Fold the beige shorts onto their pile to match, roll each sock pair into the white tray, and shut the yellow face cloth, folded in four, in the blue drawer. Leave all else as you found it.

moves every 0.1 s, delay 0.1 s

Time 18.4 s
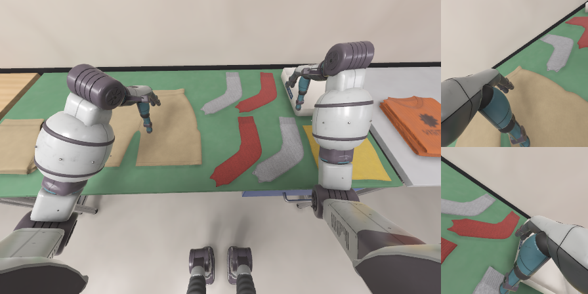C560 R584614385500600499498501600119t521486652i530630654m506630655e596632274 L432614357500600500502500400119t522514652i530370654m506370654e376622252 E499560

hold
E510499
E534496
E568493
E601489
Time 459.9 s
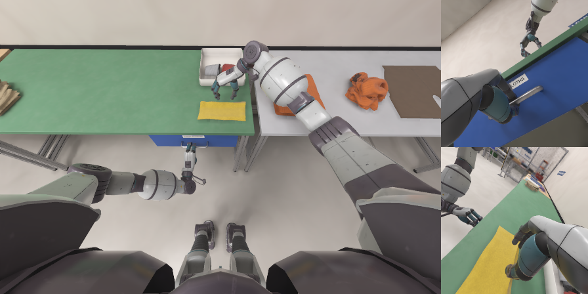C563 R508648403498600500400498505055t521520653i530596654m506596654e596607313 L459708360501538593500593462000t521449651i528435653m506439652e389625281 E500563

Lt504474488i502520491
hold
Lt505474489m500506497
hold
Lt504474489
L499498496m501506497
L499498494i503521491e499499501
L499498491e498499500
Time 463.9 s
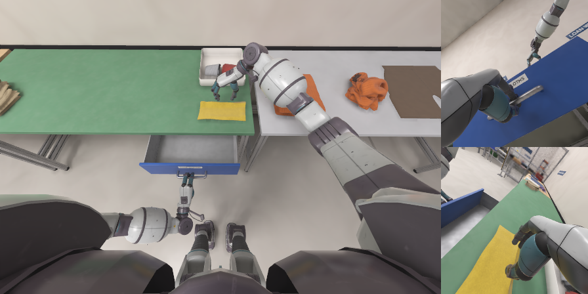C563 R508651403498600500400498505055t521520653i530596654m506596655e595608313 L458708312501537593500593463000t521449652i532438654m506443651e379631248 E500563

R501512500 L501498487e498501488
R501514500 L500498487e497501485
R500514499501499500500 L500498487t508471487i497519491e497501485
R500515499 L500498487500500500500
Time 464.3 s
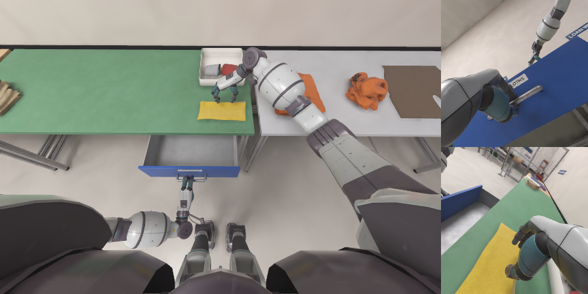C563 R508656404498600500400498505056t521520653i530596654m506596655e594609312 L458708307501537593500593463000t521449652i531438653m506443651e379632244 E500563

R500515499 L501498487
R500515500 L501498488m501505497
R500515500 L501498488
R500513500 L500498489
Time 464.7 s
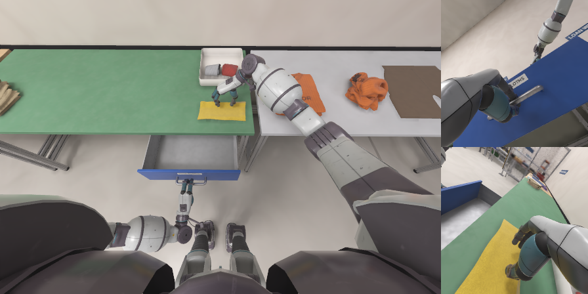C563 R508662403498600500400498504056t521520653i530596654m506596655e593611311 L458708303501537593500593463000t521449652i531437654m506443651e378632241 E500563

R500514499 L501498490t508471487
R500512499 L501498492
R500512499 L501498493e499500491
R500510500 Le498500491
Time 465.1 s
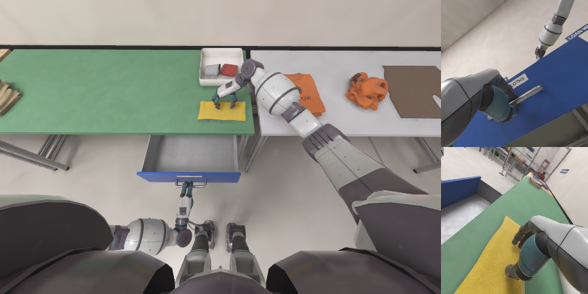C563 R508668403498600500400498504056t521520653i530596654m506596655e591613310 L458708300501537593500593463000t522449652i531437654m507443651e378632239 E500563

R500508499
R500505499
hold
hold
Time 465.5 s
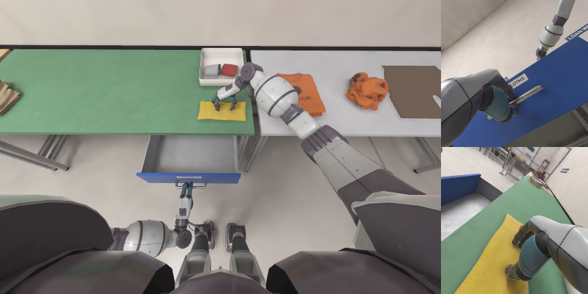C563 R508671403498600501400498504056t521520653i530596654m506596654e591614310 L458708299501537593500593463000t522449652i531437654m507443651e378632237 E500563

hold
R500501500
R498501500t501510499i500494500m500497500
R497501500t502522496i500486498m500493498
R497501500t503534492i500479496m500489497
R498501500t503530491i500480495m500488497
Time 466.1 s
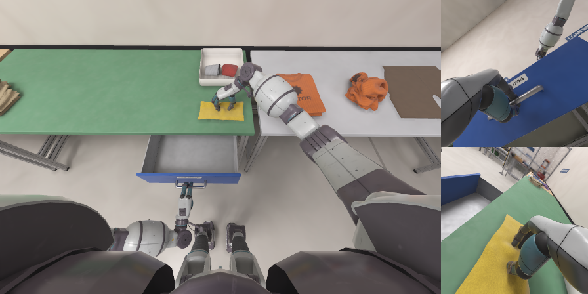C563 R507671403498600500400498504034t522534651i530586653m506591653e590614310 L458708299501537593500593463000t522449652i531437654m507443651e378632237 E500563

R498500499t502520494i499485497m500489499
R498500499t501510498i499490498m500492500 Lt509471486
R497500500i500490498m500494500
R497500500t500508498i500490497m500495499
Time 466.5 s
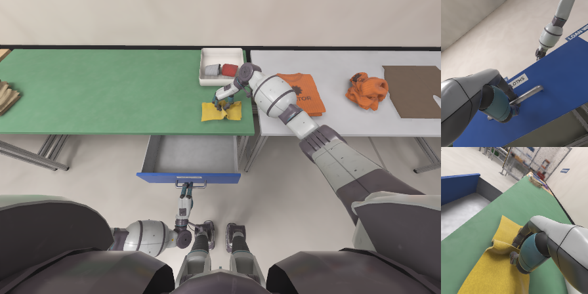C563 R506671403498600500400498504006t523551648i529576652m506579652e590614310 L458708299501537593500593463000t522449652i531437654m507443651e378632237 E500563

R497500500t500505499i500491498m500496500 Lt509471487
R497501499t500504499i500492498
R497501499t500506499i500491498m500496500
R497501500t501513496i500487496m500494499
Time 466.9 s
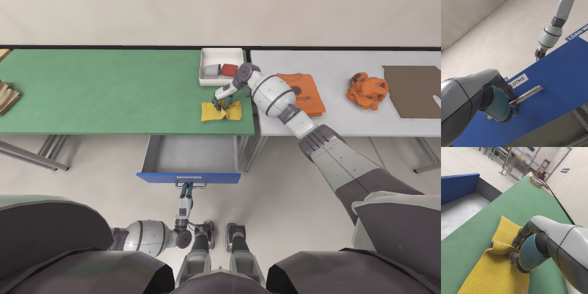C563 R505671403498600500400498504005t523550649i530575653m506576653e589614311 L458708299501537593500593463000t522449652i531437654m507443651e378632237 E500563

R497501500t501517494i500485495m501493498
R497501500t502520492i499482494m501492497
R497501500t502521491
R497502500i499481493m500492497
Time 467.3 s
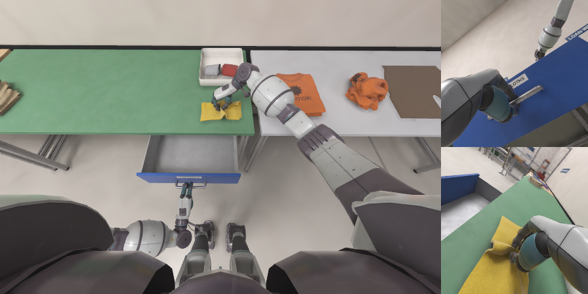C563 R504671404498600500400498504003t523551650i529574654m506573653e588614311 L458708299501537593500593463000t522449652i531437654m507443651e378632237 E500563

R497502500t502522491i500480493
R498502499m500492497
R498502499t502523490i500480492
Rt502524490i500479492m501491497
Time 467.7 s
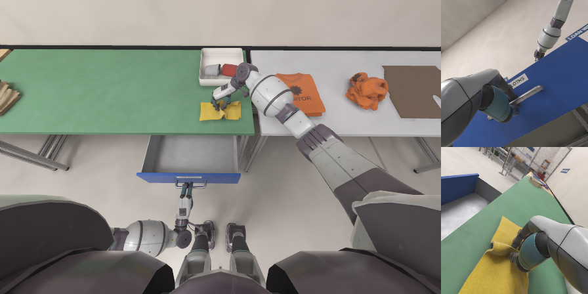C563 R503671404498600501400498504002t523550650i530574654m506572653e587614311 L458708299501537593500593463000t522449652i531437654m507443651e378632237 E500563

hold
hold
Rt502525489m500491496
Ri498479491
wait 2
R501501500
R501499500
R500496500
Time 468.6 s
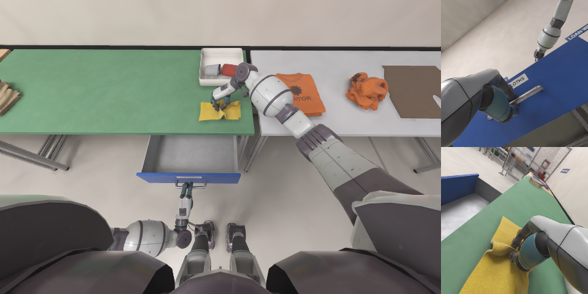C563 R502671404498600501400498504002t524550651i530573654m506572654e587614311 L458708299501537593500593463000t522449652i531437654m507443651e378632237 E500563

R500494500
R501492500e503494503
R501491500i499478491e504494503
R501490500t502525489 Lt510471486
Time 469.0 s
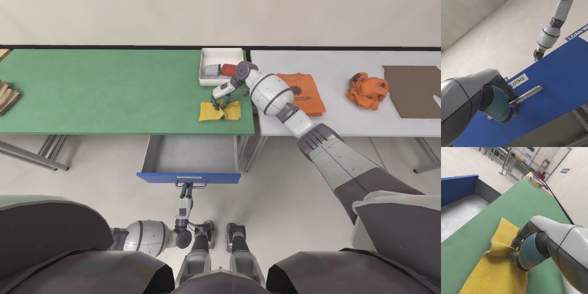C563 R502669403498600500400498504001t524551651i530573654m506571653e588613312 L458708299501537593500593463000t522449652i531437654m507443651e378632237 E500563

R500492499
R500491500m501491496
R500492500
R500494499
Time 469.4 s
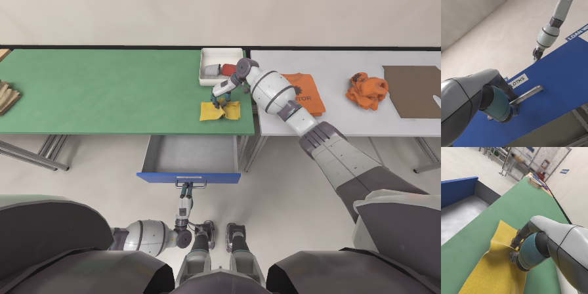C563 R502665404498600501400498504001t524551651i532573654m506571653e589612312 L458708299501537593500593463000t522449652i531438654m507443651e378632237 E500563

R500495499m500491496
R500496500
Rt501526489
hold
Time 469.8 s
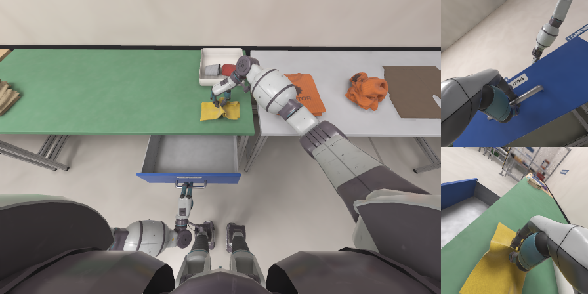C563 R502663404498600501400498504001t524551651i532573654m506571654e589611313 L458708299501537593500593463000t522449652i531437654m507443651e378632237 E500563

hold
Ri497477491m500490496
hold
R501501499t502526488
R501501498t503527488i500476490m501490495
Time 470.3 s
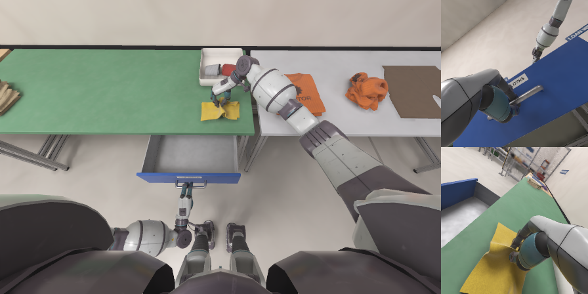C563 R502663404498600500400498504001t523551651i529573655m505571654e589611313 L458708299501537593500593463000t522449652i531437654m507443651e378632237 E500563

hold
hold
hold
hold
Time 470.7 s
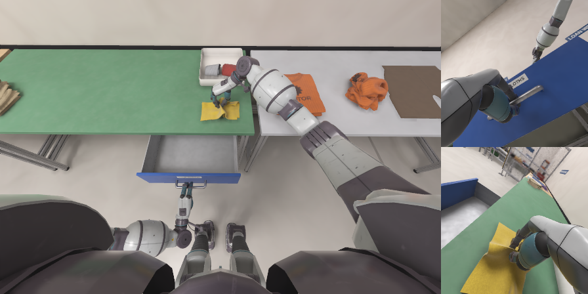C563 R502663403498600500400498504000t524551651i533572655m505571654e590612312 L458708299501537593500593463000t522449652i531437654m507443651e378632237 E500563

hold
R500497500
R500494500
R500491500 Li498520490
R500491499
R500490499
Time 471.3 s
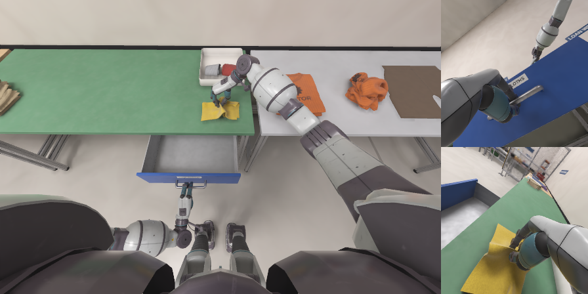C563 R502661403498600501400498504000t524551651i533572655m505571654e590611313 L458708299501537593500593463000t522449652i530437654m507443651e378632237 E500563

R501490499 Lt504471487i500519491
R501488499
R500488499m501490495 Lt505471487
R500487500 Li496520490
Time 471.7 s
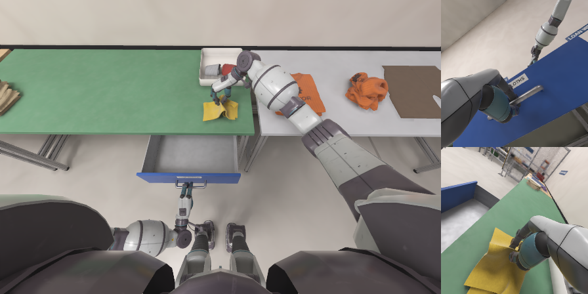C563 R502657403498600501400498504000t524551651i533572655m505571654e591610313 L458708299501537593500593463000t522449652i532438654m507443651e378632237 E500563

R500487500 Lt505471486
R500486500 Lt505471487
R500486499 L501498498i497519491
R500486499
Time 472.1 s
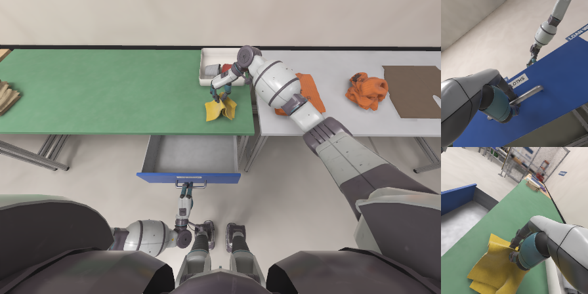C563 R502652403498600501400498504000t524551651i533572655m506571654e592608314 L458708299501537593500593463000t522449652i531438654m507443651e378632237 E500563

R500486500
R500486500
R501486499 Li497520490
R501487499
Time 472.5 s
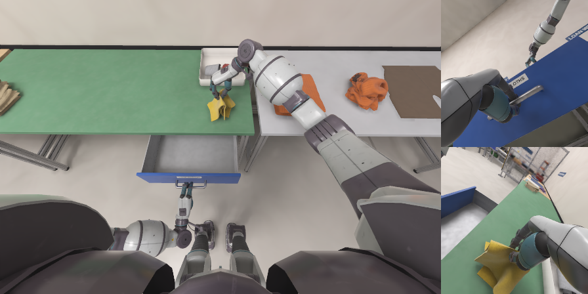C563 R502646403498600501400498504000t524551651i533572655m506571654e592607315 L458708299501537593500593463000t522449652i532438654m507443651e378632237 E500563

R500487500
R500487500 Li499519491
R500488500
R500490500
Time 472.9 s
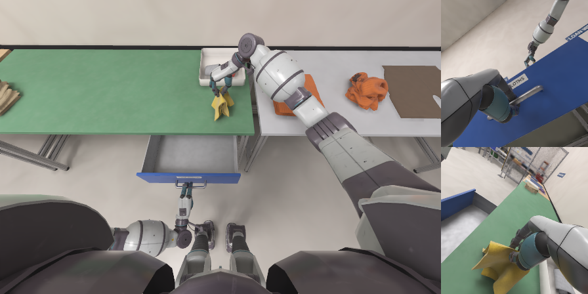C563 R502641403498600500400498504000t524551651i533572655m506571654e593605316 L458708299501537593500593463000t521449652i529437654m507443651e378632237 E500563

R500491499
R501491499
R501493500
R501496500
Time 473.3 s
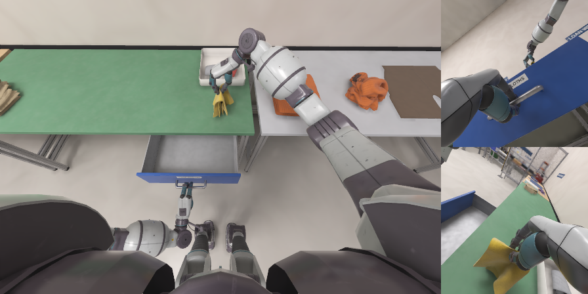C563 R502637403498600501400498504000t524551651i533572655m506571654e593604317 L458708299501537593500593463000t522449652i530437654m507443651e378632237 E500563

hold
R500499499
Lt506470486
hold
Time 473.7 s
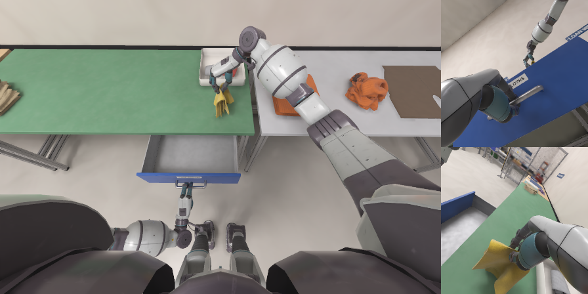C563 R502636403498600500400498504000t524551651i533572655m506571654e593603317 L458708299501537593500593463000t522449652i530437654m507443651e378632237 E500563

hold
hold
hold
hold
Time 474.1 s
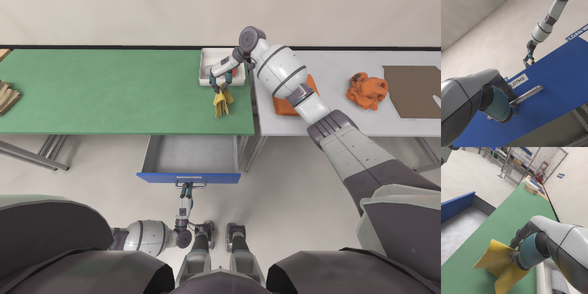C563 R502636403498600500400498504000t524551651i533572655m506571654e593603317 L458708299501537593500593463000t522449652i530437654m507443651e378632237 E500563

hold
hold
hold
hold
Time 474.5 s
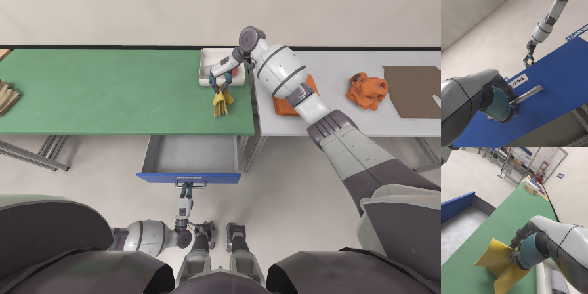C563 R502636403498600500400498504000t524551651i533572655m506571654e593603317 L458708299501537593500593463000t522449652i530437654m507443651e378632237 E500563

R500498494500500499500
R499497487500500498500
R498497483500499498500
R498498481499499498500
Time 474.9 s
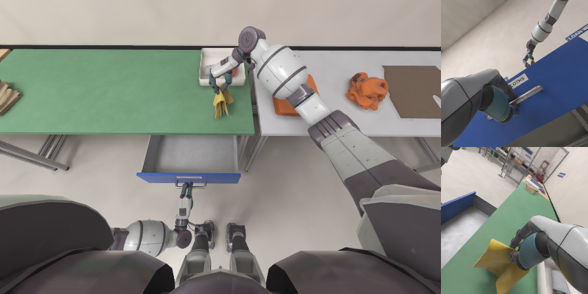C563 R502635401499600501400499504000t524551651i533572655m506571654e594604317 L458708299501537593500593463000t522449652i530437654m507443651e378632237 E500563

R498498480499500497500
R498498479500500497500
R498497478500500497500
R498498477500500497500
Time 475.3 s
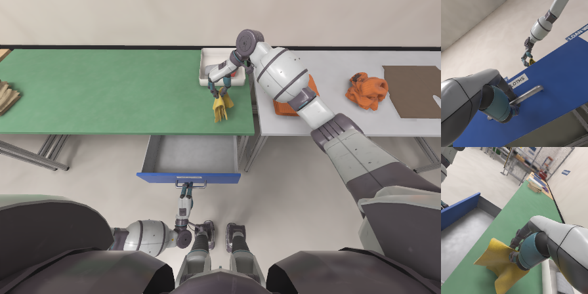C563 R501635393503600500400503504000t524550651i533572655m506570654e597605314 L458708299501537593500593463000t522449652i530437654m507443651e378632237 E500563

R497498476499500497500
R496499475499499496500
R496499475499499496500e507499497
R497499475500500496500
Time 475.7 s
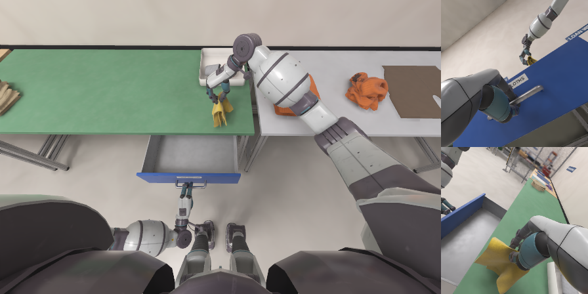C563 R500634383508600500400508503000t524550651i533572655m506570654e600606312 L458708299501537593500593463000t522449652i530437654m507443651e378632237 E500563

R497499475500500496500
R496500474499499496500
R495501473499499495500
R495502472500500494500
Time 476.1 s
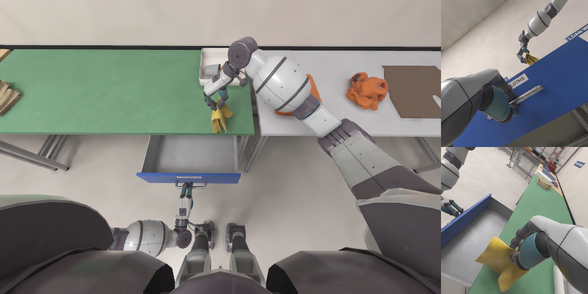C563 R499634373514599500401514503000t524550652i533572655m506570654e602606311 L458708299501537593500593463000t522449652i530437654m507443651e378632237 E500563

R495503471500500493500 Li498518491
R495504471499499493500
R494505471499499494500 Li497519491
R494507472499500494500 Lt506470486
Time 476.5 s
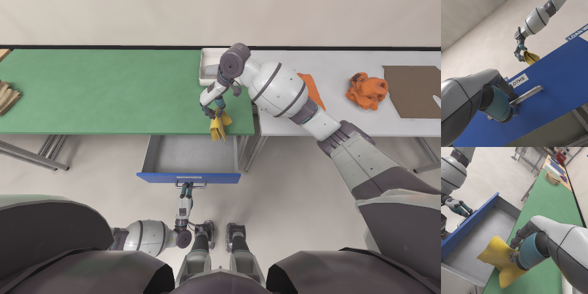C563 R497635361523597500403523502000t524550652i533572655m506570654e602607310 L458708299501537593500593463000t523449652i533438653m507443651e378632237 E500563

R495508472499500493500
R495508474500499493500
R494509477500499493500 Li498519491
R494510480500500493500
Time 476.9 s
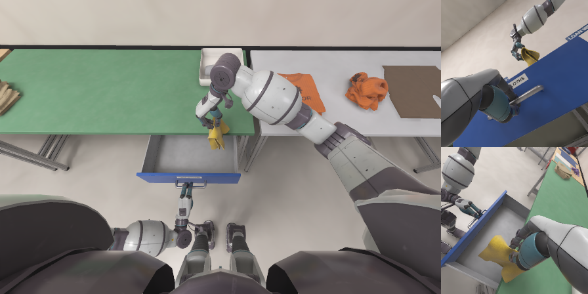C563 R495639350532595500405532502000t524550652i533572655m506570654e600609309 L458708299501537593500593463000t522449652i531437654m507443651e378632237 E500563

R494511483499500493500 Li499518492
R494512486499500493500 Lt505471487
R494515489500500492500t502529487 Lt506470487
R494517490500500492500 Li498519491
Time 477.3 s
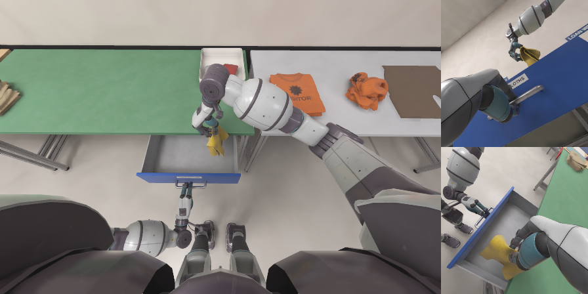C563 R493643342542591499409542501000t524550652i533571655m506570653e596610310 L458708299501537593500593463000t522449652i531437654m507444651e378632237 E500563

R494519491500499492500
R494521492500499492500 Lt505470486
R495523493500500492500 Lt504471486
R494523494500500493500
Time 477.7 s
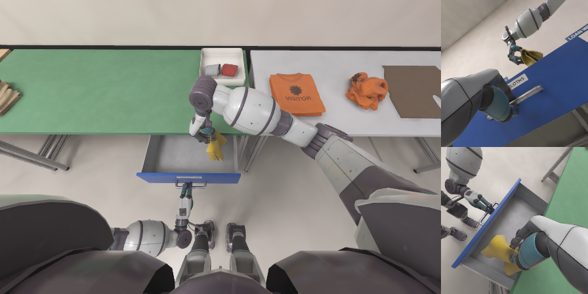C563 R491651339552585500415552501000t524550652i533571654m506570653e590612312 L458708299501537593500593463000t521449652i527437654m507443651e378632237 E500563

R495523496500500493500
R496522497500500494500
R497521498500500494500
R498520499500500495500
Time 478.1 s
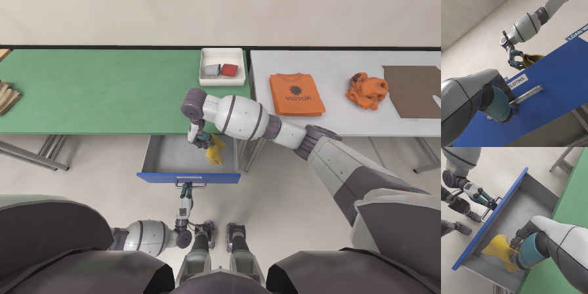C563 R489660337561579499421561501000t524550652i533571654m506569653e584614312 L458708299501537593500593463000t521449652i526437654m507444651e378632237 E500563

R497520500501500496500
R498520500501500496500
R498520500500500496500 Lt505470487
R498518500500499496500
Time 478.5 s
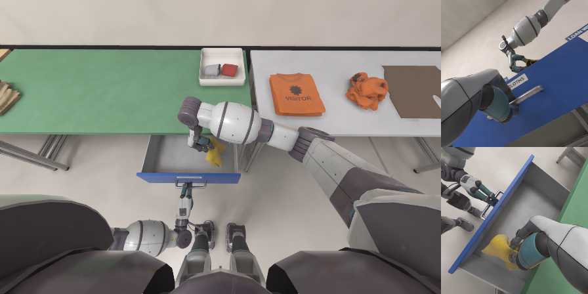C563 R489669337566575499425566501000t524550652i533571654m506569653e580616312 L458708299501537593500593463000t521449652i526437654m507444651e378632237 E500563

R498518499500499497500
R499516500500500497500
R499515500500500497500
R499513500501500497500
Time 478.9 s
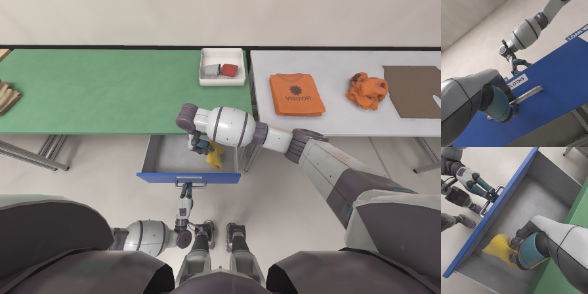C563 R488676337570571499429570500000t524549652i533571654m506569653e576618311 L458708299501537593500593463000t521450652i526437654m507444651e378632237 E500563

R499508499
hold
hold
hold
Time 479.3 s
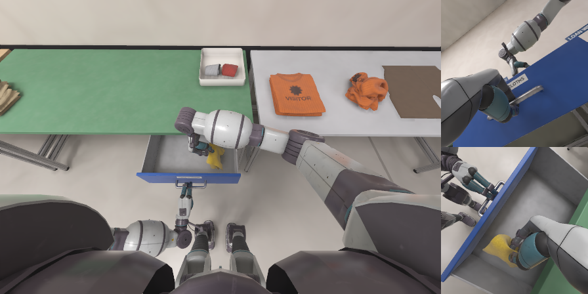C563 R488680337572569499431572501000t524549652i533571654m506569653e574619311 L458708299501537593500593463000t521450652i526437654m507444651e378632237 E500563

hold
hold
hold
hold
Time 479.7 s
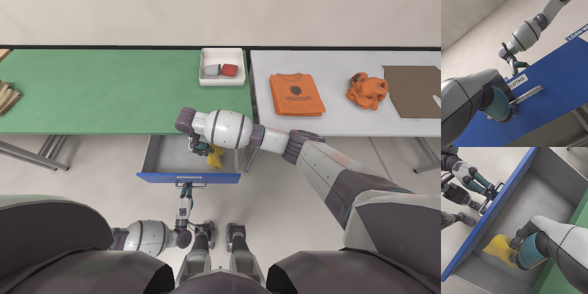C563 R488680337572569499431572501000t524549652i533571654m506569653e574619311 L458708299501537593500593463000t521450652i526437654m507444651e378632237 E500563

hold
hold
hold
hold
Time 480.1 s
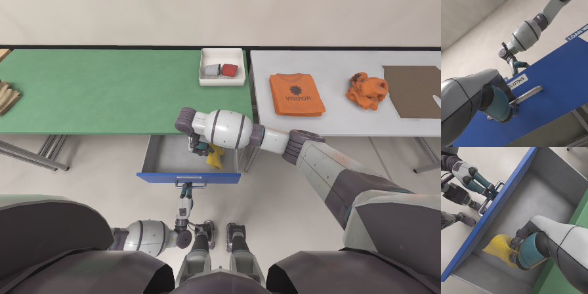C563 R488680337572569499431572501000t524549652i533571654m506569653e574619311 L458708299501537593500593463000t521450652i526437654m507444651e378632237 E500563

hold
hold
hold
R502500500500500503500
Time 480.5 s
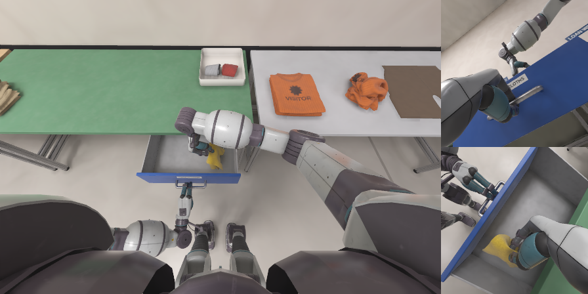C563 R488680337572569499431572501000t524549652i533571654m506569653e574619311 L458708299501537593500593463000t521450652i526437654m507444651e378632237 E500563

R503500500500500507500
R506499500500500510500
R506498499500500512500
R507499499500500513500
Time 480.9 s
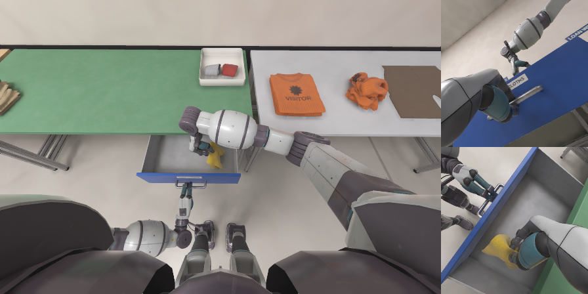C563 R489680337566575499425566501000t524549652i533571654m506569653e579619309 L458708299501537593500593463000t521450652i526437654m507444651e378632237 E500563

R508499500500500513500
R509500499500500514500
R509500500500500515500
R509501499500500516500
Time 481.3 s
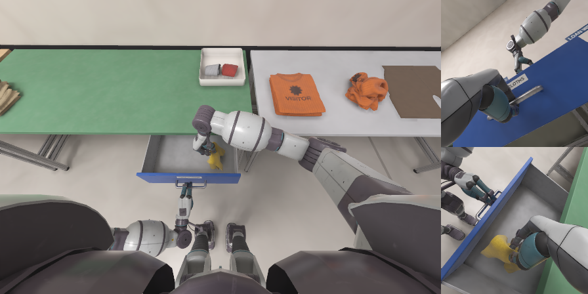C563 R491680337550586500414550501000t524550652i533571654m506569653e591620303 L458708299501537593500593463000t521450652i526437654m507444651e378632237 E500563

R509500500500500516500
R509500500500500516500m501490496
R509500500500500516500
R509501499500500516500
